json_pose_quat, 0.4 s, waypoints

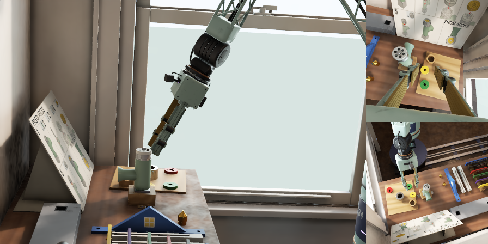R 767 -160 153, 45 -1 -89, 3 -100 3, 56. Camera 887 1665 674, -10 -97 -24, -99 9 7
{"arm": {"position": [0.767, -0.160, 0.153], "rotation": [0.011, 0.973, 0.017, 0.229], "gripper": 0.056}}

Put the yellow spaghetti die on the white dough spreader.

{"arm": {"position": [0.777, -0.160, 0.075], "rotation": [-0.032, 0.952, 0.113, 0.281]}}
